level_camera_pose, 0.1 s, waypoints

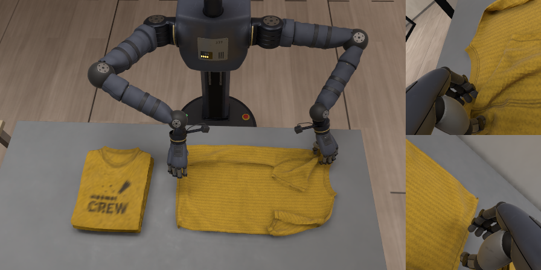R -123 1266 542, 0 100 0, -5 0 -100, 36, tips 15 21 125, 21 72 126, 4 72 126, -12 72 122, -28 74 109. L 439 1350 618, 0 100 0, -43 0 90, 31, tips 15 -24 124, 21 -70 125, 4 -70 125, -13 -70 122, -27 -72 109. Base. Camera 2179, -3 88 48, 100 4 0
R469817385500600500495500400036t500500500i500500500m500500500r500500500l500500500 L610837405500600500457500590031t500500500i500500500m500500500r500500500l500500500 B500500500

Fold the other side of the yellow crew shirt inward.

R469818381500600501495501400040t500498500i500503500m500502500r500503500l500503500 L612829402500600500457500590041t500505500i500495500m500495500r500495500l500495500
